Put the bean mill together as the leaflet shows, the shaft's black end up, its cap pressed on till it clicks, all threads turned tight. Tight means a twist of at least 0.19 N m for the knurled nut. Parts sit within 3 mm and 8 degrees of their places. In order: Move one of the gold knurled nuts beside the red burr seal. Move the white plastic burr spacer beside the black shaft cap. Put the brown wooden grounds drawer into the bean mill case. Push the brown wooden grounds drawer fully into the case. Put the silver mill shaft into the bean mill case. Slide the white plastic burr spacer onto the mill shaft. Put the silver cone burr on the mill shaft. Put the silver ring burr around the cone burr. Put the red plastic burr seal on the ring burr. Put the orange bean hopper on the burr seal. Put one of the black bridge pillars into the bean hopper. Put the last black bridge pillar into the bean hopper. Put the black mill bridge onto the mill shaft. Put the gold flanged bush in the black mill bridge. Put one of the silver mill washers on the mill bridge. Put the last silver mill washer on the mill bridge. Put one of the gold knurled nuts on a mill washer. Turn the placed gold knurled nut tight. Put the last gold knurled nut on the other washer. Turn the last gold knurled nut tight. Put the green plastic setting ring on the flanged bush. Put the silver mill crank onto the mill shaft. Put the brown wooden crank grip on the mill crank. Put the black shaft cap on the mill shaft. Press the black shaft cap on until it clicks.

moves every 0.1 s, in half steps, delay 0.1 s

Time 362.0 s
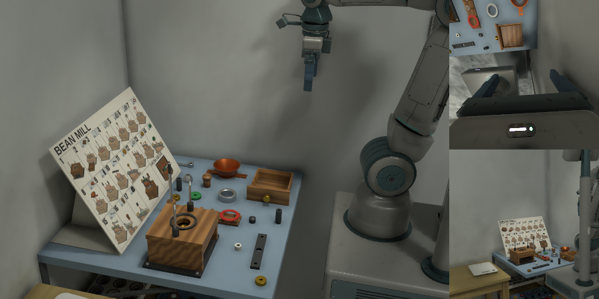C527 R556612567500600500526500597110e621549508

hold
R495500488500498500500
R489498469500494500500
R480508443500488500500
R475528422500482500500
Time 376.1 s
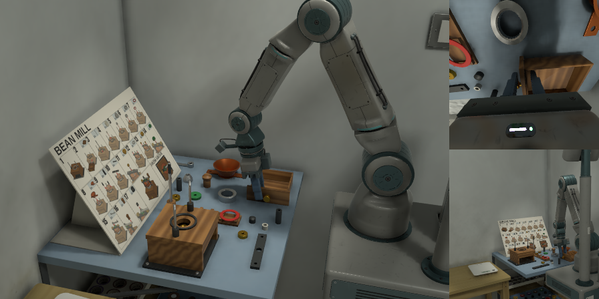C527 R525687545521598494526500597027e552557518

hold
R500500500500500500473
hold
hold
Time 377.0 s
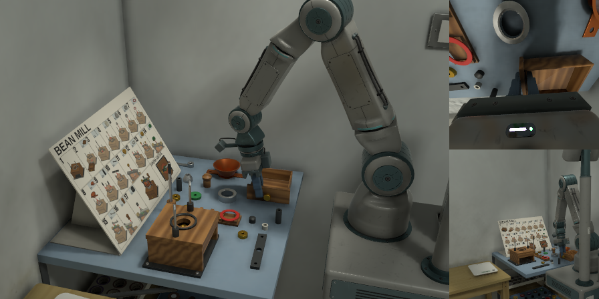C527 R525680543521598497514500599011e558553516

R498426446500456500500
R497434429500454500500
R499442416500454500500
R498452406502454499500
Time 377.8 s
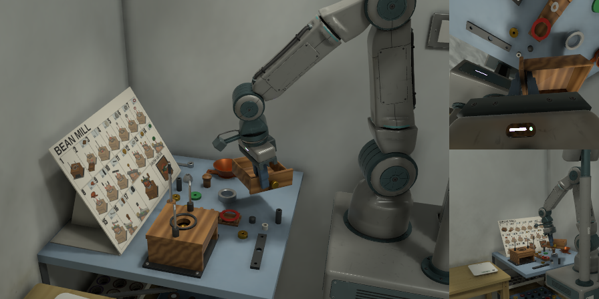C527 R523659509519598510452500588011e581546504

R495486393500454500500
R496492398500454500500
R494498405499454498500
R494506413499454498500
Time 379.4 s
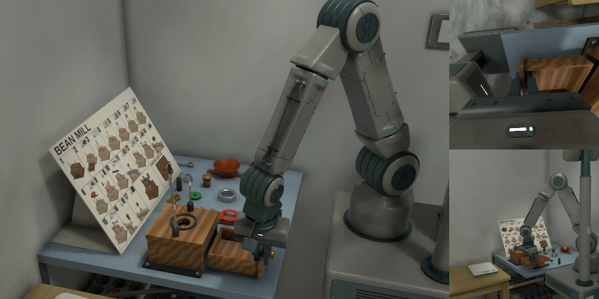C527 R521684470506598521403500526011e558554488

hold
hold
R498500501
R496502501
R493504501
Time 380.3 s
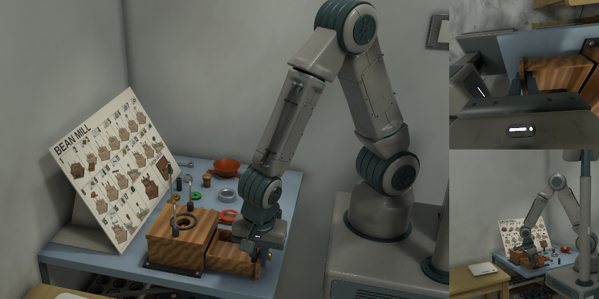C527 R519685471505598520404499526011e556555488

R489500502
R490500504
R490500504
R489500502
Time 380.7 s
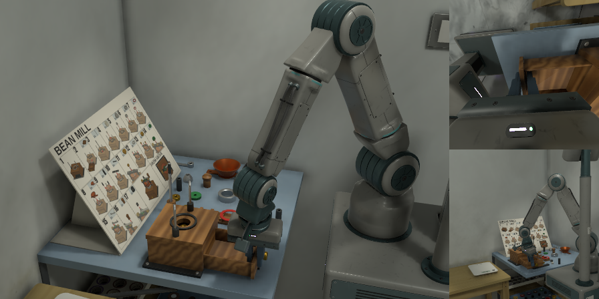C527 R516685471505598520404499526011e555556488

R489498502
hold
hold
hold
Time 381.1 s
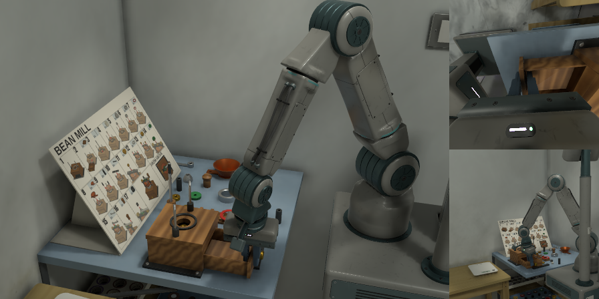C527 R515685472505598520404499526011e554556488

R477500507
R451500513
R438502517
R441502517
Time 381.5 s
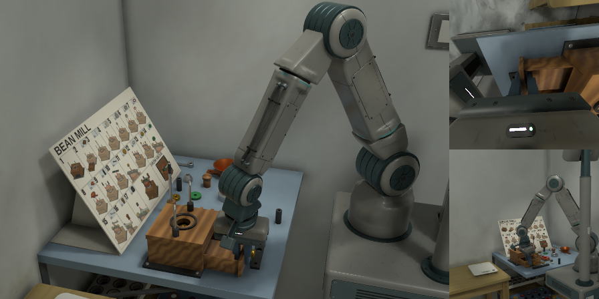C527 R507685474505598520404500526012e550558489

R448500516
R456500514502500499500
R474502507
R491502502500500500500
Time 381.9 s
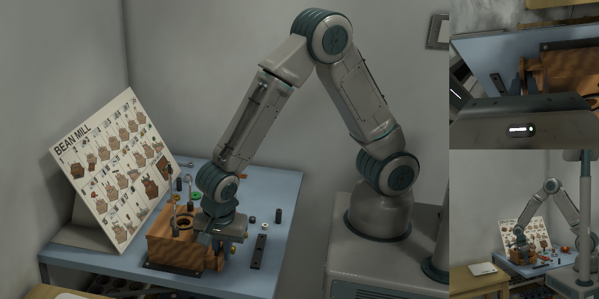C527 R498685477506598521404500526011e545561490

hold
hold
R503502500500500500510
R503502500500500500508
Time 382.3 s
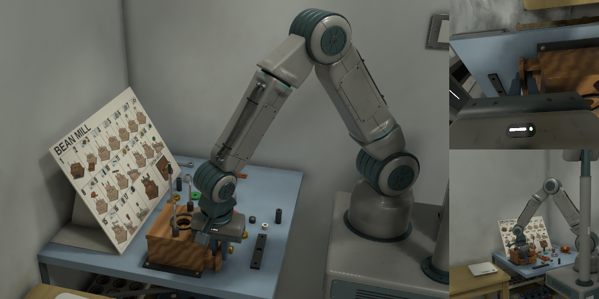C527 R498686477505598520404500526022e545561490

hold
R500500500
R500486500
R500464500
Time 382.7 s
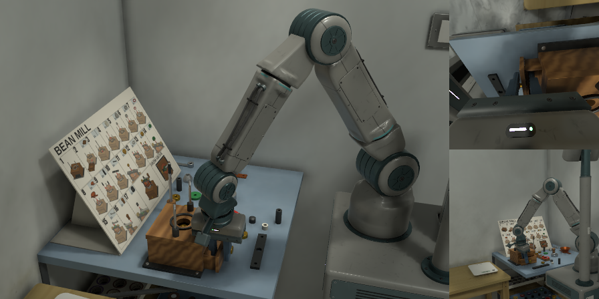C527 R498685477505598520403500526019e546560490

R504442499
R510430496
R517436496502500499495
R524460495
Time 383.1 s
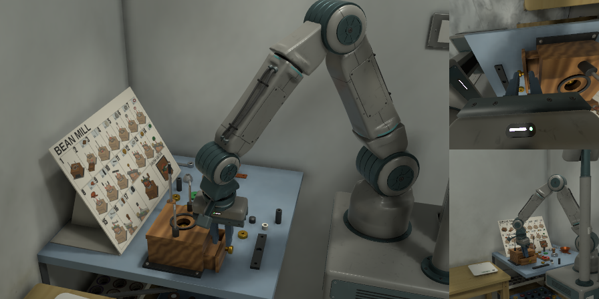C527 R500671476505598521404500526018e555555493

R524496495499500498495
R520532496
R514552498
R507554499
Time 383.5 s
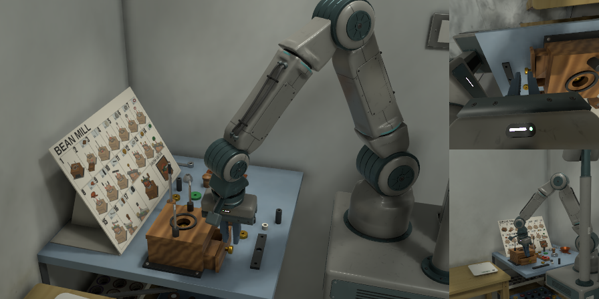C527 R504677475506598520404500526013e554555492

R496538501
R483518504
R474504507
R470500508
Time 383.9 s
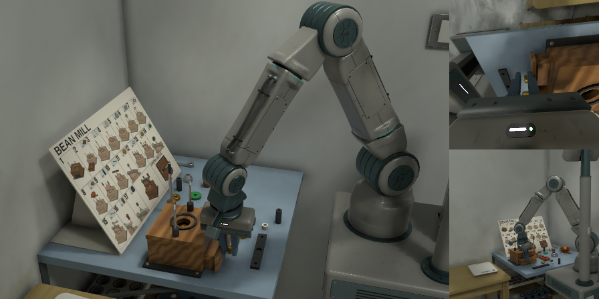C527 R500681476506598520404501526013e549558491

R471500509
R472500508
R481500506
hold
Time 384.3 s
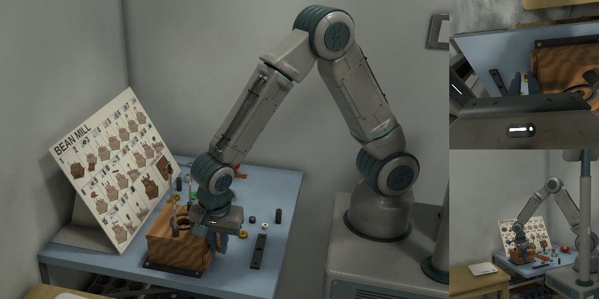C527 R496681477506598520404501526012e546559492

R500500500
R506500498
R509500498
hold
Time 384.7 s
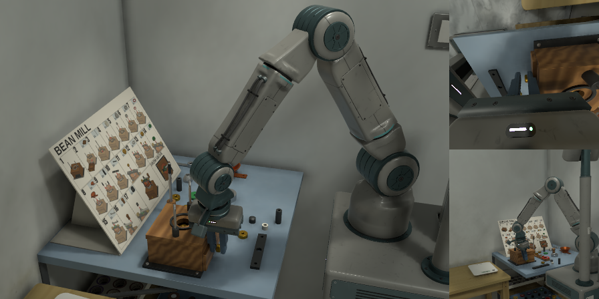C527 R497681477506598520404501526013e547559492

hold
hold
R502468499
R500436500500502500500
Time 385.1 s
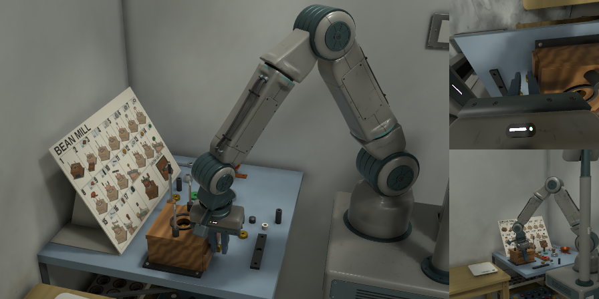C527 R497679477506598520404500526013e549558492

R497412508498508501500
R489406518496512501500
R479406534494516502500
R471414552494518502500
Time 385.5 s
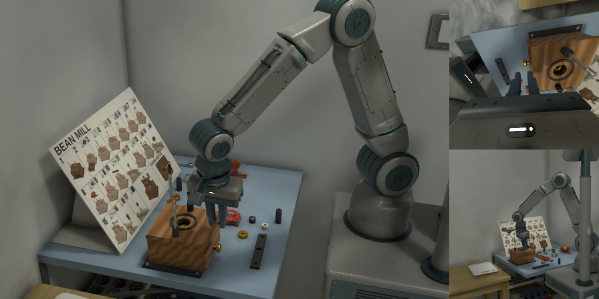C527 R494657482506599516407500536013e559552497

R461428565493518501500
R455440573493516501503
R452452579494516502500
R448460584495516504500
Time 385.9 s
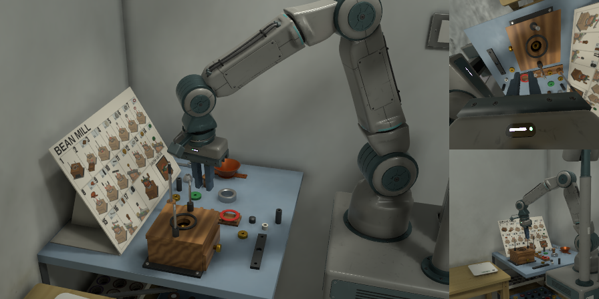C527 R484644498506599510412500547016e561551503

R447470585495518504500
R445480590495518504505
R445492590494518505500
R445502590494518505500
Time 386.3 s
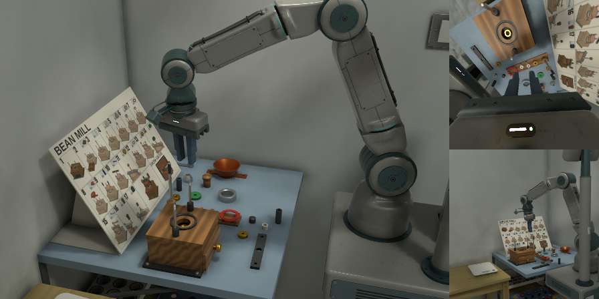C527 R473641517504600505419500559021e555554508

R447520583494520505500
R454536572494522505500
R470546547495520507500
R484542524497514505500
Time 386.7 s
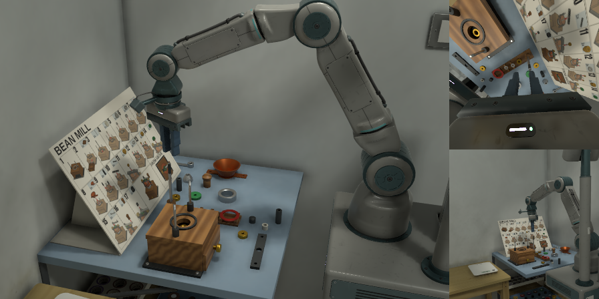C527 R465648530501600501427500569021e546559514

R495524507
hold
hold
hold
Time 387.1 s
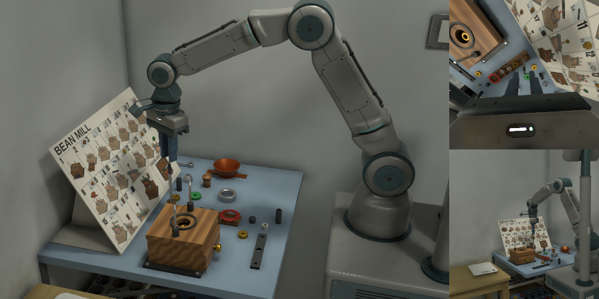C527 R464651531500600500429500571021e545560515

R500522500498502501500
R498544501497502500500
R498556501
R498556501
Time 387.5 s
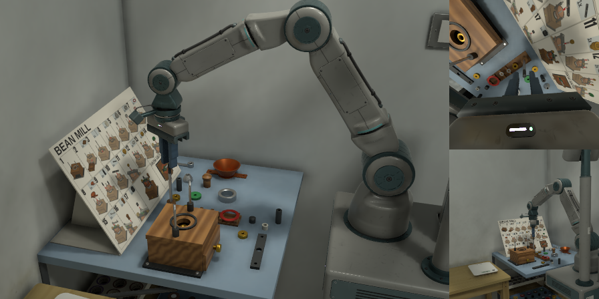C527 R464658531500600499430501571021e542562516

R501548502
R501538502
R500522500
hold
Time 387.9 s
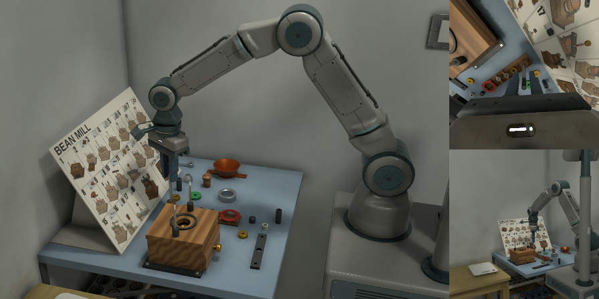C527 R464667531500600499430501571021e539564517

R500498500
hold
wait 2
R500500500500500500479
hold
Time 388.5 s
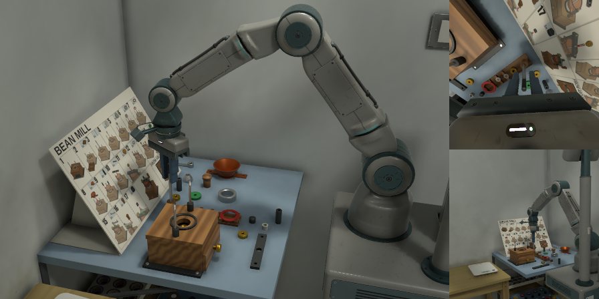C527 R464666531500600499430501571020e539564517

hold
hold
R500484500
R500454500
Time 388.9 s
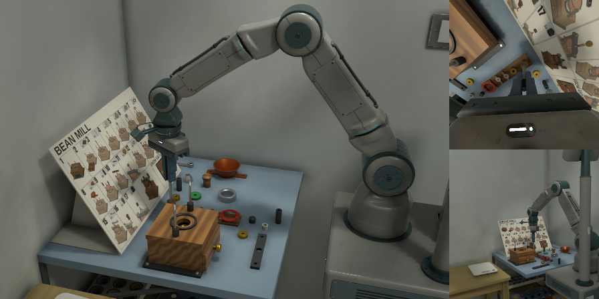C527 R464666531500600499430501571007e539564517

R500424497
R503406492
R507402478
R513408457
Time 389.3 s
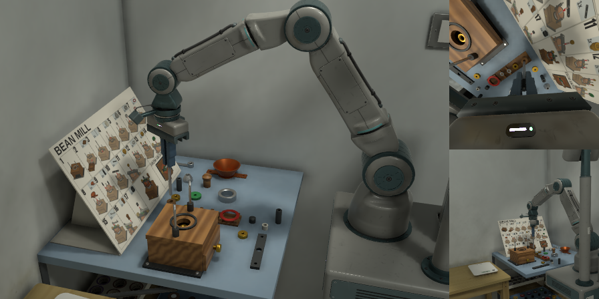C527 R464650530500600499430500571007e546559515

R519424433
R523444417
R527464406
R528482401
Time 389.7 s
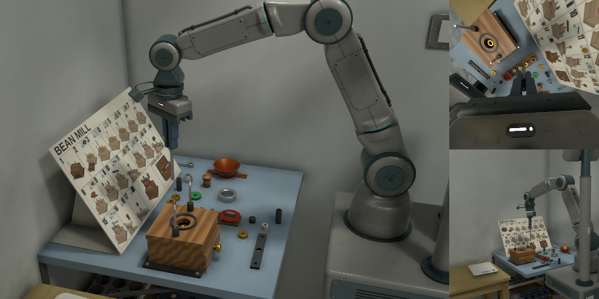C527 R468635515500600499430500571007e554554509

R528502401
R527520403498498501500
R522538418
R515556444
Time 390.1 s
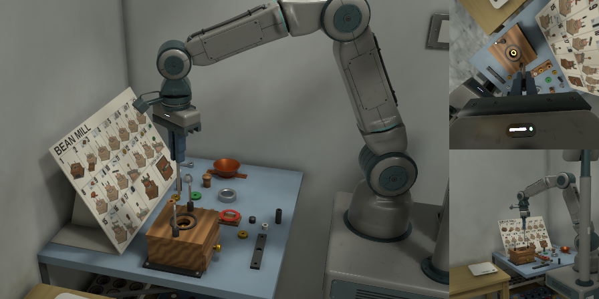C527 R474636494499600499429500571007e558553503

R508560472
R502548490e485506489
R502528499
R500512500
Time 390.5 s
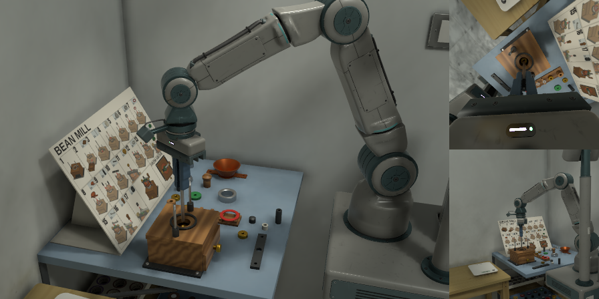C527 R475648488500600499429500571007e555554501

hold
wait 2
R501500502
R500504500502500499500
R502508499
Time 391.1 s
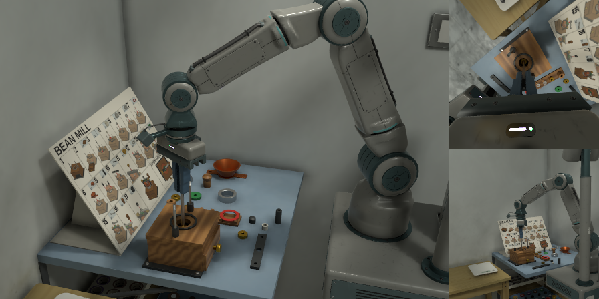C527 R475649488500600499429500571007e555554501

R502510499
R500510500
R500510500
R500510500
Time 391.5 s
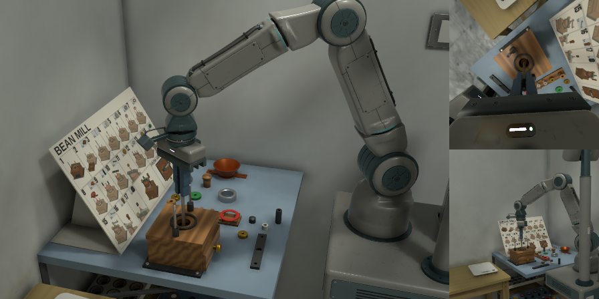C527 R476651488500600500429500571007e554554501

R500510500500500500500
R500510500
R500510500
R501508502
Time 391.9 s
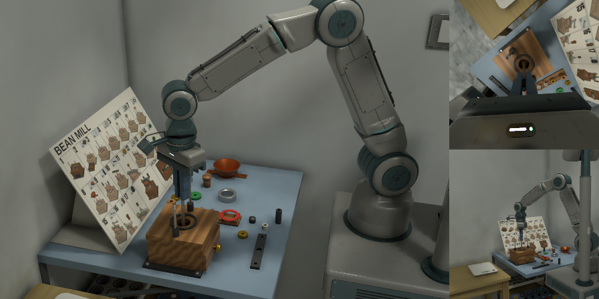C527 R475653488500600500429500571007e553555501

hold
hold
hold
R500500500500500500521
hold
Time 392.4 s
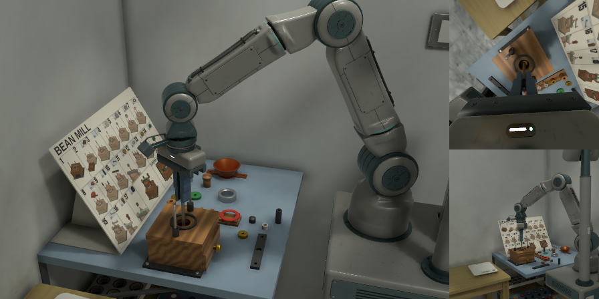C527 R476654488500600499429501571007e553555501

hold
hold
R500482500
R500454500
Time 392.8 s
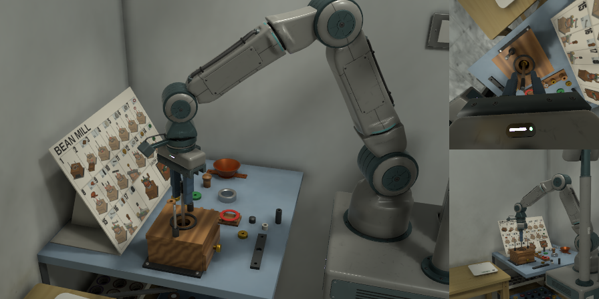C527 R476654488500600499429501571028e553555501

R508430503503500497500
R520418511508502491500
R541438523514504485500
R566478533517506483500
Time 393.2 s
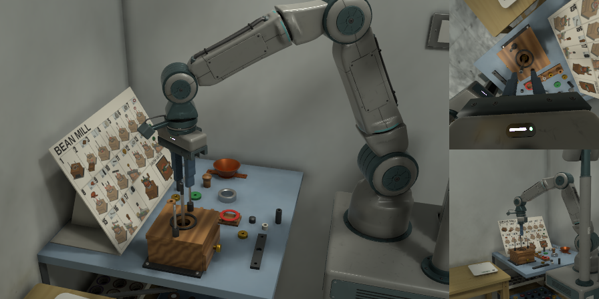C527 R478639490504600503430501572028e559552501

R581518539517506483500
R583546542515506484500
R581562541514504485500
R578570538511504488500
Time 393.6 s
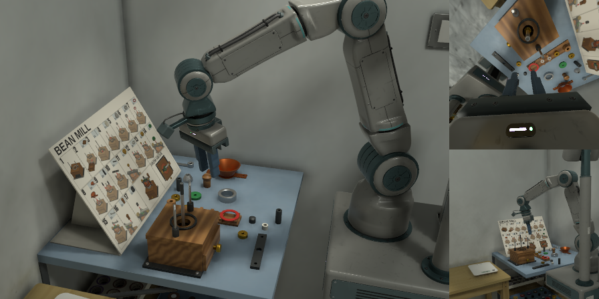C527 R495644498516598514433500575028e565550502

R574572537511504488500
R573576535509504487500
R568580533509504487500
R564580532511502488500
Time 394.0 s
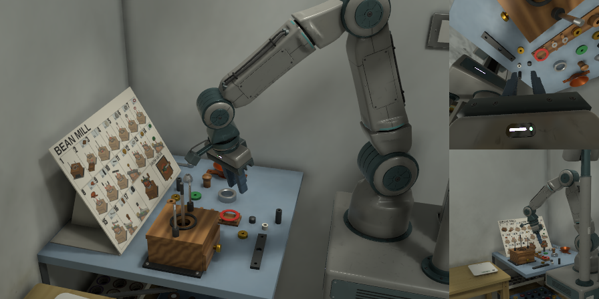C527 R513662506527594522436501577028e564550502

R560580530511502488500
R555582527512504487500
R545572522511504488500
R527556513509504489500
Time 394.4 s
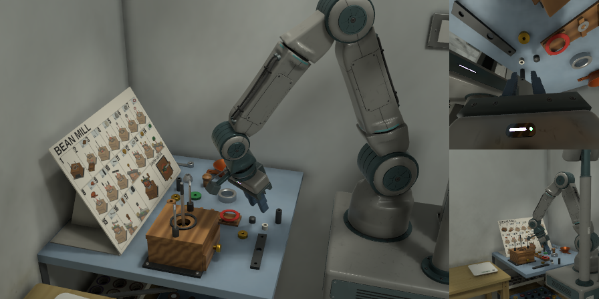C527 R524678512536589528437500578028e554555500

R514534507506502492500
R504514502
R503502500
hold
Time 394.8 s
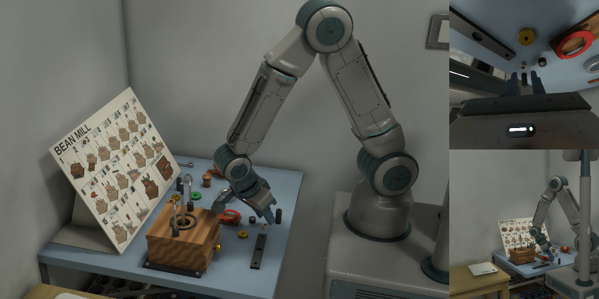C527 R527684513540586531438500579028e548557499

hold
R498512501500502500500
R500522500
R500524500
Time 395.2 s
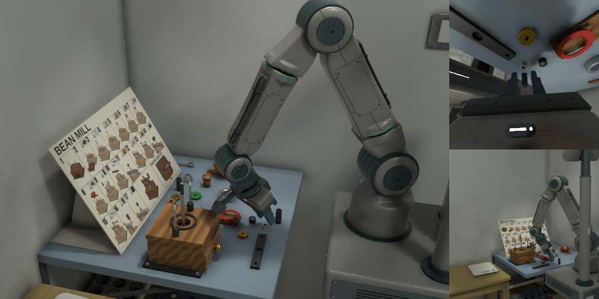C527 R527686513540586530439500579028e546559499

R500518500
hold
hold
hold
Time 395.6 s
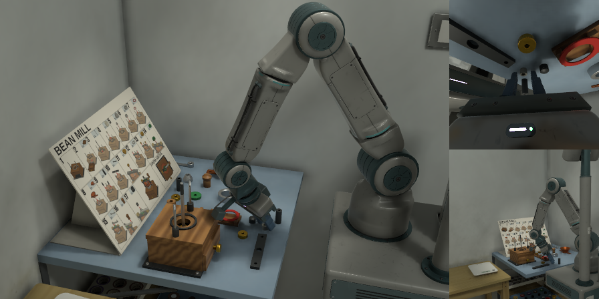C527 R527689513540586530439500579028e544560499

R500500500500500500472
hold
hold
hold
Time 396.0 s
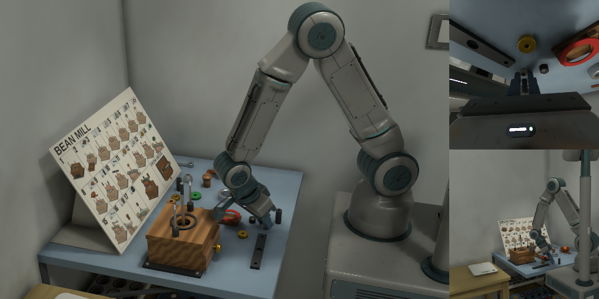C527 R527689513540586530439500579015e544560499

R499496498
R491474492500508500500
R478446487500514500500
R462428480500518500500
R451422474500516500500
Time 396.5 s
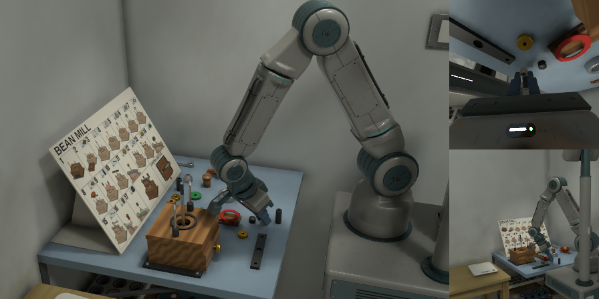C527 R524681511542587528444500583015e549557500

R443420470500516500500
R441422469500514500500
R437424467500514500500
R434428467499512498500
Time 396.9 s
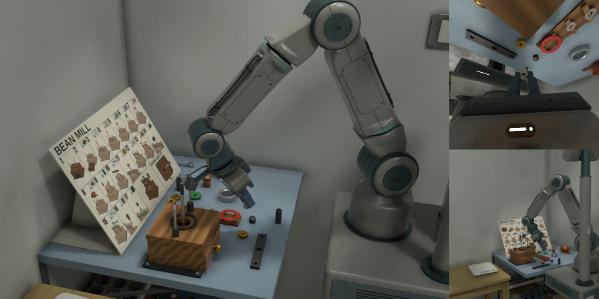C527 R511664505544587523454500589015e551556500

R434430467499512498500
R433430465502514499500
R430432465502514499500
R429436464500514500500
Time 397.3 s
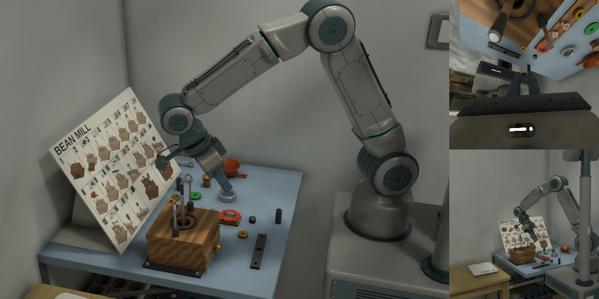C527 R497648497547586518463500593015e546559498

R426440463500514500500
R425444462500516500500
R423458460500520500500
R429476464500522500500
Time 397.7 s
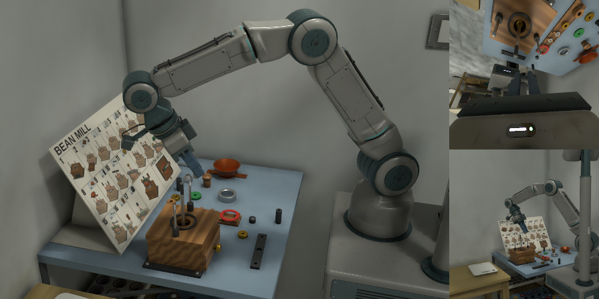C527 R479635488549586512476500597015e536566495

R451504474500518500500
R473524484500514500500
R489520494500508500500
hold
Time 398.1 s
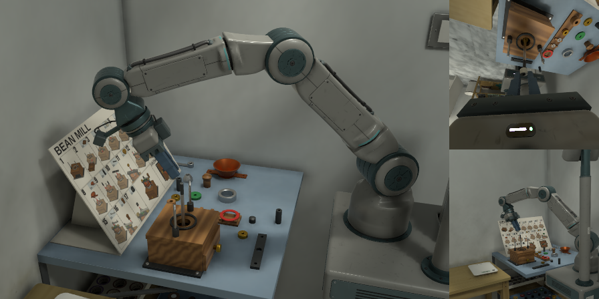C527 R472637484550586507486500599015e528573494

hold
hold
R515502505
R532502509500502500500
